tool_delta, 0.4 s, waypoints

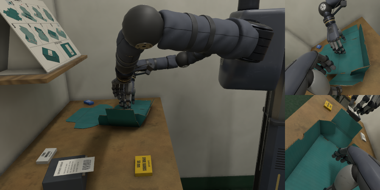R -83 431 1140, 0 100 -2, -22 -2 -98, 88, tips 15 -5 125, 21 99 125, 4 98 125, -12 100 122, -28 98 106. L -86 319 919, -3 99 12, 26 12 -96, 43, tips 15 -16 125, 21 -73 126, 4 -75 125, -13 -75 122, -27 -75 109. Base. Camera 487, -1 31 95, 100 4 0

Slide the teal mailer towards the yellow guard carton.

R500500500t500500500i500500500m500500500r500500500l500502499 L540441504498496471482t500490499i500508499m500507500r500507500l500505500 B500500500
